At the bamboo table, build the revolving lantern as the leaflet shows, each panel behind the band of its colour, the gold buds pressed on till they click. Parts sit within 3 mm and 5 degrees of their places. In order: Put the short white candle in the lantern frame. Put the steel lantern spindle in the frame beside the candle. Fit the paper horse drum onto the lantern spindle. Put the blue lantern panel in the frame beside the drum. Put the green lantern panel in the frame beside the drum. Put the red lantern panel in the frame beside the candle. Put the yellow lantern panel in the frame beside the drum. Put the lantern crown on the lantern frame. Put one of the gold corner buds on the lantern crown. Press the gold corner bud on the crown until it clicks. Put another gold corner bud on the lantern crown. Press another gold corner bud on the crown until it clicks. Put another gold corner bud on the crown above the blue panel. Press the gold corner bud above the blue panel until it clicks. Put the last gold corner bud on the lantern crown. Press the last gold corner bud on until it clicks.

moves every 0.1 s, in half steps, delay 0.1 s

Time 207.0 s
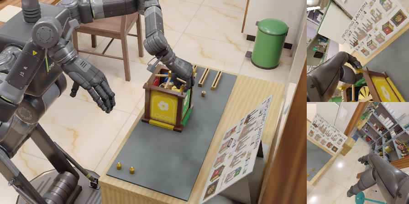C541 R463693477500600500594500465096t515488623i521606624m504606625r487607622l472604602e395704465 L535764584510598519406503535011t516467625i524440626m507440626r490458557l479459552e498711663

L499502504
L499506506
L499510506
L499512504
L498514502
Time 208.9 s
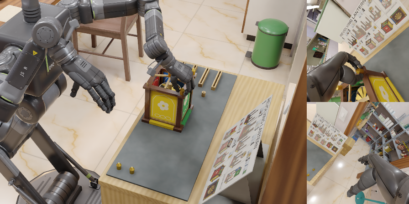C541 R463693477500600500594500465096t515488623i521606624m504606625r487607622l472604602e395704465 L535768584510598519406503535022t515471625i524435626m507435626r490458558l478459553e499713663

Ll501502504
Lm500500499r500500504
Lr500499503l500500502
L499496504498500500500r500500502l500500502
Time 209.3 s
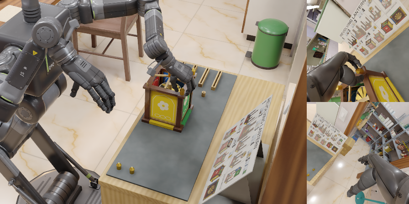C541 R463693477500600500594500465096t515488623i521606624m504606625r487607622l472604602e395704465 L535768584510598519406503535027t515474625i524432626m507432625r490459563l479461557e499713663

L501490504489500506500i499501499r500500502
L501486506478500511500l500500502
L500484508474500514500r500500501
L500486508476500511500
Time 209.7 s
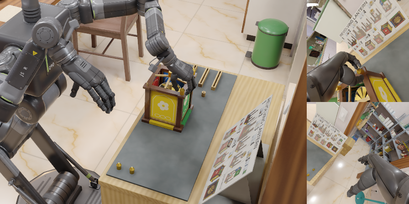C541 R463693476500600500594500465096t515488623i521606624m504606625r487607622l472604602e395704465 L536766584505599509406501535027t515474625i523433625m507432625r490459565l478461559e498715669

L501490504485500507500
Ll501500500
hold
hold
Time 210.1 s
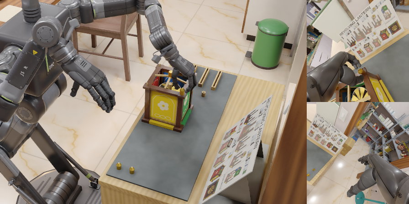C541 R463693477500600500594500465096t515488623i521606624m504606625r487607622l472604602e395704465 L536765584500600500406500535027t515474625i523433625m507432625r490459566l479461560e497716671

L497498503
hold
Lt500496499i500502500m500502500
Lt500493499i500504500m500504500
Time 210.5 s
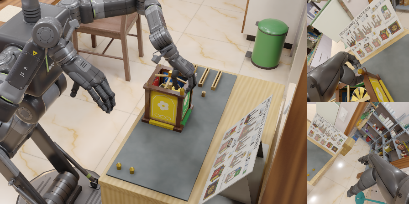C541 R463693477500600500594500465096t515488623i521606624m504606625r487607622l472604602e395704465 L535765584500600501406500535027t515474625i523433625m507432625r490459566l479461560e497716671

Lm500504500
Lt500496500i500504500m500504500
Lt500498500i500504500m500504500
Lt500498500i500504500m500504500
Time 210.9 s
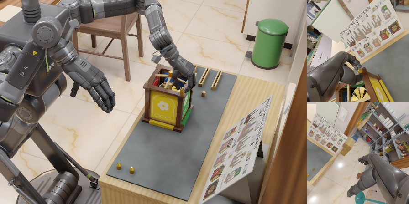C541 R463693477500600500594500465096t515488623i521606624m504606625r487607622l472604602e395704465 L535765584500600501406500535015t515467624i523437625m507437625r490459566l479461560e497716671

Lt500497500i500504500m500504500
Lt500497500i500504500m500505500
Lt500497500i500504500m499500500
L498498502t500498499i500500499m500501499
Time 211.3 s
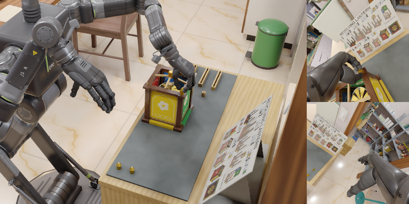C541 R463693477500600500594500465096t515488623i521606624m504606625r487607622l472604602e395704465 L536765584500600501406500535010t515466624i523441625m507441626r490459566l479461560e497716671

Lt500494498i500502499m500503498r500500498l500499498
Lt500495498i500501499r500500497l501500497
L498500502t500497499
L498504502r500500497l500500498
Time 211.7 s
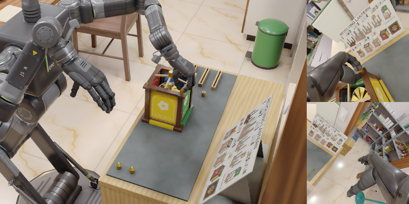C541 R463693477500600500594500465096t515488623i521606624m504606625r487607622l472604602e395704465 L536765584500600501406500535009t515464624i524442625m507440625r490459564l479461557e497716671

L498508502r500500497l500500498
L498514502t501496499
L498518502t501495499i499502500r500499498l500499498e498504502
L499522504m499504499r500499498e500502502
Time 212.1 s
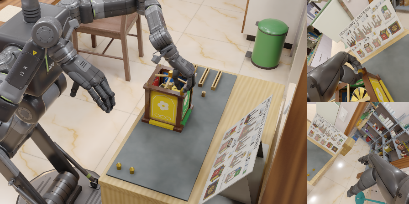C541 R462693477500600500594500465096t515488623i521606624m504606625r487607622l472604602e395704465 L536765584501600500406501535009t515465624i524442625m507441625r490459561l479461555e497716671

L499524504500500502500t501494499r500499498l500499498
Lr500499498l500499498
Li500502499
hold
hold
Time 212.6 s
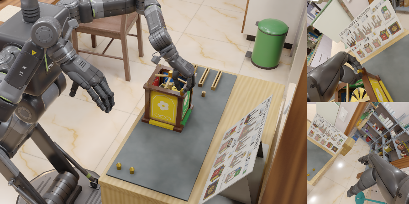C541 R462693477500600500594500465096t515488623i521606624m504606625r487607622l472604602e395704465 L536766584501600499406501535008t514465624i523442625m506441625r490458558l478459552e497716672

L499514504
L499504504
L499496504
L498490502
L498490502t500495498r500500499
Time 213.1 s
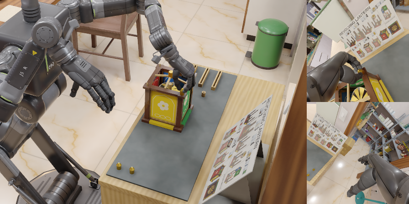C541 R463693477500600500594500465096t515488623i521606624m504606625r487607622l472604602e395704465 L536765584500600500406500535008t515464624i524442625m506441625r490458558l478459552e497715671

L498490502i499503499
Lm500505498
Lt500497499i500501500
Lt501499500m500501499r500500501
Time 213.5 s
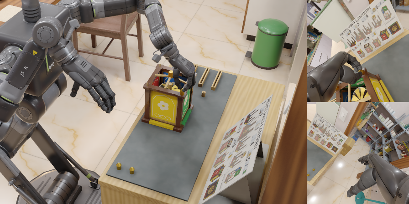C541 R463693477500600500594500465096t515488623i521606624m504606625r487607622l472604602e395704465 L536764584500600500406500535003t515462623i523444624m506443625r490458557l478459552e497715672

Lt500500501i500499501m500501500l501500501
Lr500500502l501501502
hold
L497498503i500501500
L498490502r500500499l500499499
L498484502t500501500i500499500m500500499
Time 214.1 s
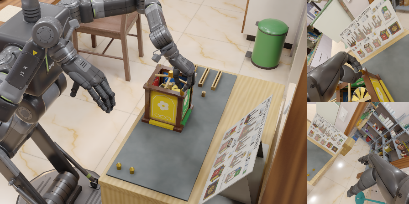C541 R463693477500600500594500465096t515488623i521606624m504606625r487607622l472604602e395704465 L535764585500600500406500535003t515462624i523444625m506443625r490458559l479460554e497714672

L498486502t500503500i500496500m500497500r500501500l500499500
Lt500510500i500490500m500491500r500502503l500502503
Lt500512501i501488501m500488501r500501505l500502504
Lt500510501l500500503
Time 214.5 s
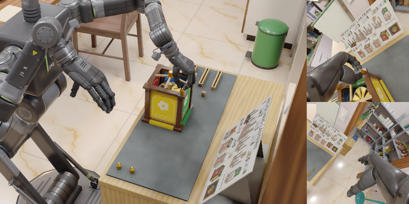C541 R463693477500600500594500465096t515488623i521606624m504606625r487607622l472604602e395704465 L535762584500600500406500535019t515470624i523435625m506435625r490460561l478461556e497714672

Lt500506500r500499503l500500503
L498498502t500503500i500499500r500500502
Lr500500502l501501502
L495494495500502500500t500504500i500497499m501497500
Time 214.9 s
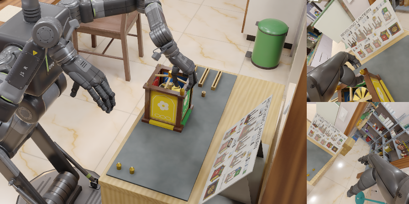C541 R463693477500600500594500465096t515488623i521606624m504606625r487607622l472604602e395704465 L535762585500600500406500535030t515476624i524431626m506431625r490459565l478461559e497714672

L487490486500506500500t500505500i500495500m501495500
L473498469500512500500i500495500
L459518451500516500500
L450536437500520500500e511514457
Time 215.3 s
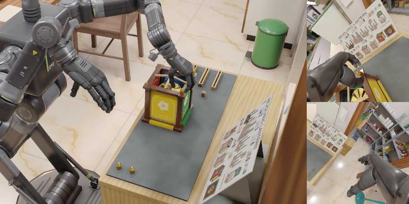C541 R463693477500600500594500465096t515488623i521606624m504606625r487607622l472604602e395704465 L530763578500600500409500542039t515480624i524426626m507426625r490459565l479461559e498714668

L445546432500522500500e512514452
L443550432498524500500
L442554430498524500500
L445552432500524500500
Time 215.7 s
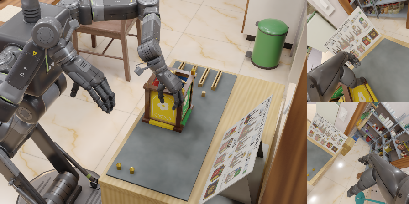C541 R463693476500600500594500465096t515488623i521606624m504606625r487607622l472604602e395704465 L519774563500600500418500557040t515480624i524426626m507426625r490459565l479461559e500719657

L445552432500522498500
L445552432498524498500e501528436
L445554432498524500500
L445552432500522500500
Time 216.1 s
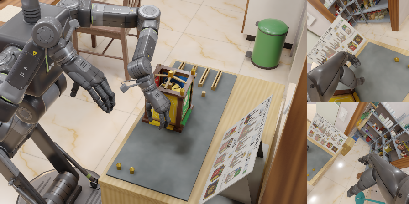C541 R463693477500600500594500465096t515488623i521606624m504606625r487607622l472604602e395705465 L507785548500600500429500570040t515480624i524426626m507426625r490459565l479461559e500725644

L443552432500522500500
L445552432498524500500
L445554434498524500500e482532436
L448554437498522500500
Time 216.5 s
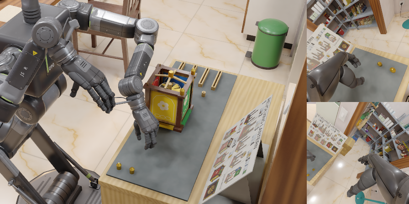C541 R463693477500600500594500465096t515488623i521606624m504606625r487607622l472604602e395704465 L496797533500600501441499581040t515480624i524426626m507426625r490459565l479461559e497733630

L453552443498518498500
L465546458500514498500
L476536474500510500500
L490522490
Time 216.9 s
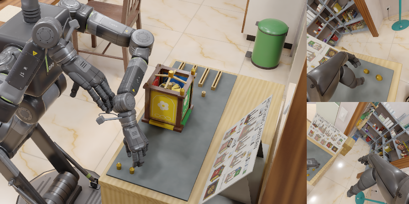C541 R462693476500600500594500465096t515488623i521606624m504606625r487607622l472604602e395704465 L488807523500600501451499587040t515480624i524426626m507426625r490459565l479461559e493739620

L496510499
hold
hold
hold
hold
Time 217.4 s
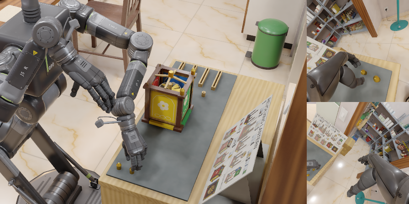C541 R463693477500600500594500465096t515488623i521606624m504606625r487607622l472604602e395704465 L488809523500600500451500587040t515480624i524426626m507426625r490459565l479461559e492741620

L500516500t500495500i500506500m500505500
L502532500
L500540502t500495500i500506500m500505500e490520492
L500532502e492514493
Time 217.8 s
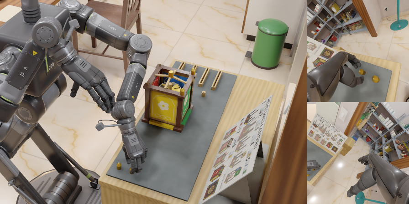C541 R463693477500600500594500465096t515488623i521606624m504606625r487607622l472604602e395704465 L488814523500600501451499587030t515476624i524431626m507430625r490459565l479461559e491744619

L498520502t501487497i499507498m499506498r500500499l500500499
Lt500499500i500501500m500501500r500500501l500500501
Lt501492498i500504499m500505498r500500499l500500499
Lt500505502i501497501m500498501r500500501l500500501
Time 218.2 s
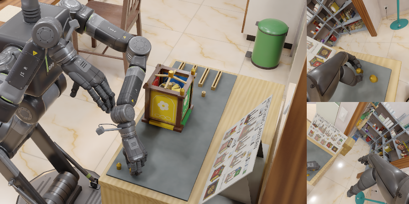C541 R463693477500600500594500465096t515488623i521606624m504606625r487607622l472604602e395704465 L488817523500600500451499587021t515470623i523435625m506434625r490459566l479461559e490745619

Lt500504501
hold
hold
L500496502
hold
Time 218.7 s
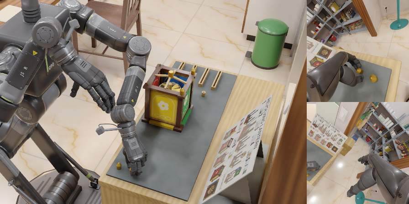C541 R463693477500600500594500465096t515488623i521606624m504606625r487607622l472604602e395704465 L488817523500600500451500587026t515474624i524433626m506432625r490459566l479461560e490745619

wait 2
Lt500494500i500506500m500505500
hold
Li500506500m500505500
Lt500495500i500506500m500505500
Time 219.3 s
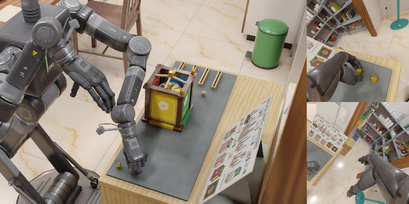C541 R463693477500600500594500465096t515488623i521606624m504606625r487607622l472604602e395704465 L488817523500600500451500587016t515469624i524439626m506437625r490459566l479461560e490745619

Lt500496500i500506500m500505500
Lt500501500i499502500m500505500
Lt500497499i499503499m500501499
Lt501492497i499504498m500502498r500500498l500500499
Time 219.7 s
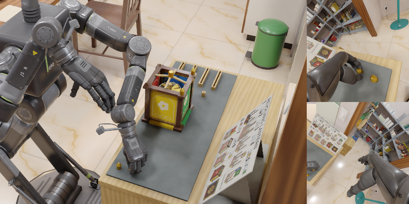C541 R463693477500600500594500465096t515488623i521606624m504606625r487607622l472604602e395704465 L488817522500600500451500587013t515469625i524441626m506441626r490459566l479461560e490745619

Lt501490498m500501499r500500497l501500497
Lt501492498m500502499
L498492502i499504499r499500497l501500497
L498482502i499505499m500503499r499500497l500500497
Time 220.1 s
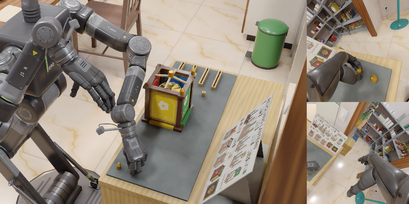C541 R463693477500600500594500465096t515488623i521606624m504606625r487607622l472604602e395704465 L488817523500600500451499587011t515467624i524441626m506440625r490459563l479461557e491745619

L501480504
L500486502r500500497l500499498
Lr500499498
Lr500499498l500499499
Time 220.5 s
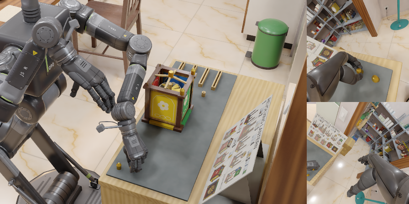C541 R463693477500600500594500465096t515488623i521606624m504606625r487607622l472604602e395704465 L488814523500600500451500587011t515467624i524442626m506440625r490459559l479460554e491743619

Lt501493498l500499499
Lr500499498l500499499
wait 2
L499478504
L499454506
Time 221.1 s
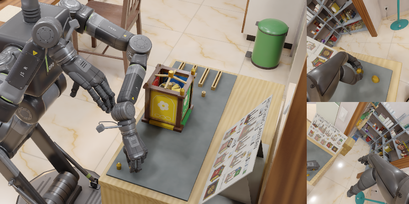C541 R463693477500600500594500465096t515488623i521606624m504606625r487607622l472604602e395704465 L488813523500600501451499587011t515467624i524442626m506440625r490458558l478459553e491743619

L501426512500502498500e517454513
L503410522e521442522
L508402539500504500500e525438540
L512406557498506502500e525442560
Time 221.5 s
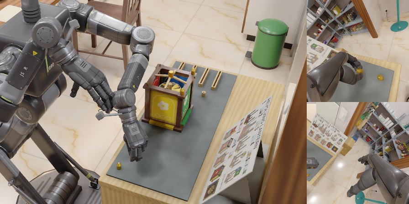C541 R463693476500600500594500465096t515488623i521606624m504606625r487607622l472604602e395704465 L489796527501600500453500588011t515467624i525442626m506440625r490458557l478459553e496732625

L516418576498506502500
L519430590500508500500
L521446600500510500500
L522452604500510502500e505468609
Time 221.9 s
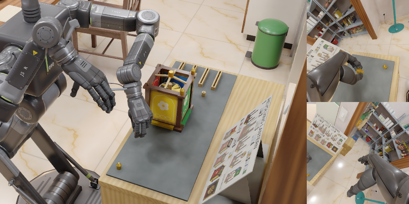C541 R463693477500600500594500465096t515488623i521606624m504606625r487607622l472604602e395704465 L493781544501600499458501591011t515467624i525442626m506440625r490458557l478459553e500723644

L522456606500508502500e497468611
L522456606500510502500e488468609
L521460608500510502500e481476612
L522456606500510500500e470478609
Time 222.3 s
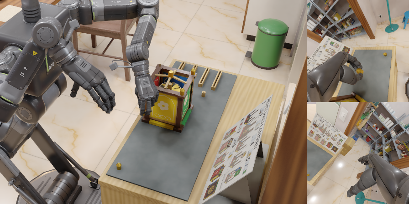C541 R463693477500600500594500465096t515488623i521606624m504606625r487607622l472604602e395704465 L498772566500600499464501593011t515467624i525442626m506440625r490458557l478459553e498717668

L522458604500510500500e463480606
L524458605500510502500
L524456605500510502500
L522458606500508502500
